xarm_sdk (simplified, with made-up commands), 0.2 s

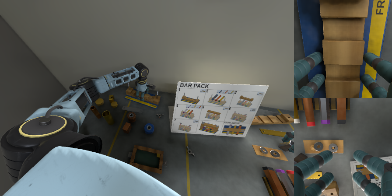R 483 -410 180, 0 0 -100, -29 96 0, 29, tips 19 -22 131, 19 23 131, -19 23 131, -19 -22 131. L 534 301 28, 0 0 -100, -99 -12 0, 57, tips 19 37 131, 19 -36 131, -19 -36 131, -19 36 131. Base. Head 29 50. Camera 122 37 579, 56 31 -76, 48 -88 0
right.set_servo_cartesian([482.7, -410.3, 180.0, -180.0, 0.0, -163.0])
right.set_gripper_position(217)
right.move_thumb(18.6, -22.2, 131.3)
right.move_index(18.6, 22.6, 131.4)
right.move_middle(-18.6, 22.6, 131.4)
right.move_ring(-18.6, -22.4, 130.6)
left.set_servo_cartesian([534.1, 300.9, 28.5, 179.9, -0.2, -83.4])
left.set_gripper_position(432)
left.move_thumb(18.6, 36.7, 131.0)
left.move_index(18.6, -36.2, 131.1)
left.move_middle(-18.6, -36.2, 131.1)
left.move_ring(-18.6, 36.2, 131.1)
base.move(0.0, 0.0, 0.0)
head.move(28.9, 49.7)

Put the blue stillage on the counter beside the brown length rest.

right.set_gripper_position(215)
right.move_thumb(18.6, -22.1, 131.3)
right.move_index(18.6, 22.2, 130.6)
right.move_middle(-18.6, 22.2, 130.6)
right.move_ring(-18.6, -22.5, 130.6)
left.set_servo_cartesian([534.2, 301.0, 28.5, 179.9, -0.2, -83.3])
left.set_gripper_position(355)
left.move_thumb(18.6, 32.2, 131.0)
left.move_index(18.6, -30.7, 131.1)
left.move_middle(-18.6, -30.7, 131.1)
left.move_ring(-18.6, 30.7, 131.1)
